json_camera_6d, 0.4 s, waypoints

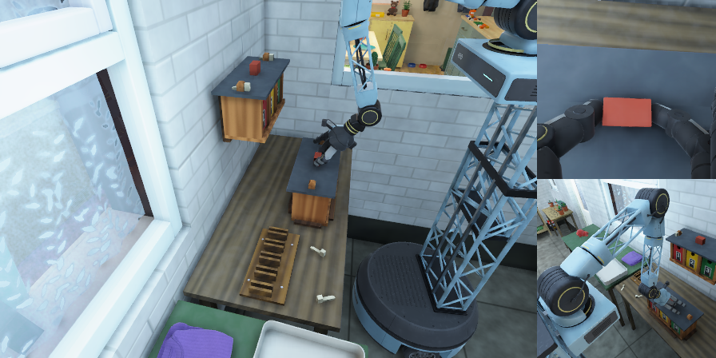R 209 -91 1282, -55 54 63, 26 -61 75, 43, tips 0 -34 175, 30 101 175, 0 32 177, -30 102 174. Base. Camera 923, 0 -79 -61
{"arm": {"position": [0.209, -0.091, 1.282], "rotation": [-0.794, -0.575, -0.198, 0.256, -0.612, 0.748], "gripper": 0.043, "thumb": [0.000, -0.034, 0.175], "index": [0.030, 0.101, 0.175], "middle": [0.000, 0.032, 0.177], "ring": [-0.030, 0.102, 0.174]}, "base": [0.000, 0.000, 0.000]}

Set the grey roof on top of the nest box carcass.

{"arm": {"position": [0.209, -0.091, 1.283], "rotation": [-0.795, -0.574, -0.198, 0.256, -0.613, 0.748], "gripper": 0.046, "thumb": [0.000, -0.036, 0.176], "index": [0.030, 0.103, 0.174], "middle": [0.000, 0.034, 0.177], "ring": [-0.030, 0.103, 0.173]}, "base": [0.000, 0.000, 0.000]}
